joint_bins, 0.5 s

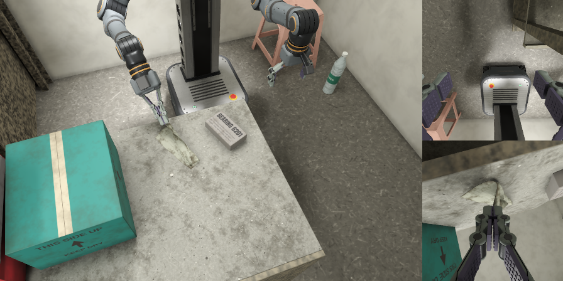R joints 8 38 102 45 -56 16, 624 -339 832, 76 18 -62, 2 95 30, 0. L joints 45 -16 70 -13 -115 6, 597 96 829, 0 0 -100, 0 -100 0, 106. Torso joints 606. Camera 1212 -388 1590, -52 18 -84, 32 95 1

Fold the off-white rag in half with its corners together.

128 131 124 139 133 130 0 128 128 128 128 128 128 255 128
